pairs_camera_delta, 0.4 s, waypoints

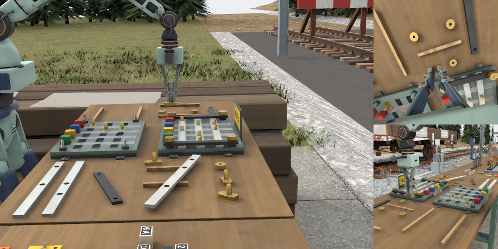R -58 -107 1904, 2 98 22, 100 -2 -4, 11. Base. Camera 439, -2 -97 -24

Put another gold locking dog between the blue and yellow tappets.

position x=+1 y=-5 z=-1 rotation rx=+0.4 ry=-0.5 rz=+0.0 grip=-11 | base forward=+0 left=+0 turn_left=+0.0
